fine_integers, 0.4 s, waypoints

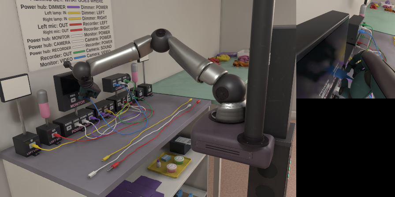R 726 81 161, 51 2 -86, 8 -100 3, 7, tips 17 31 107, 18 62 108, 7 45 62, -10 43 56, -22 42 51. Base. Camera -187 905 519, 53 -80 -30, -84 -54 -5
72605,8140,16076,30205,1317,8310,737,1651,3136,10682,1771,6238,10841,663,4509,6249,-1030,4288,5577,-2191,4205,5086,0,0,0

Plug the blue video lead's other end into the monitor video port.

73512,8102,16169,30167,1317,8360,0,2017,5630,9010,2366,3631,8958,664,4485,6318,-1041,4304,5537,-2122,4129,5157,12,-2,-5
